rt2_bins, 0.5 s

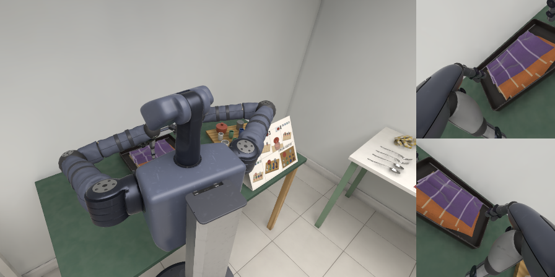R 529 -199 1002, 4 0 -100, 99 16 4, 96, tips 15 -12 123, 24 106 124, 7 106 126, -10 40 66, -21 39 60. L 500 -7 1004, 2 1 -100, -100 -6 -2, 96, tips 15 12 123, 24 -106 124, 6 -106 125, -10 -40 66, -22 -39 59. Base. Camera -401 223 1760, 68 -43 -59, -49 -87 7

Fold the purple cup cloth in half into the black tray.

1 128 128 128 128 128 128 0 128 128 128 128 128 128 128 128 128 128 128 128 128 128 128 128 128 128 128 128 128 0 128 128 128 128 128 128 128 128 128 128 128 128 128 128 128 128 128 128
